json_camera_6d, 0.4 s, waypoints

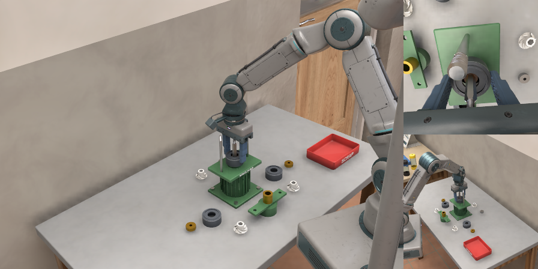R 104 62 1437, 6 86 51, -67 -35 66, 57. Camera 1719, -6 -86 -51
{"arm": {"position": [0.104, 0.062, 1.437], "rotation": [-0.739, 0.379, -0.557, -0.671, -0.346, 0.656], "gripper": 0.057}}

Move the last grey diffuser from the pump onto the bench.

{"arm": {"position": [0.099, -0.018, 1.389], "rotation": [-0.739, 0.379, -0.557, -0.671, -0.348, 0.655], "gripper": 0.047}}
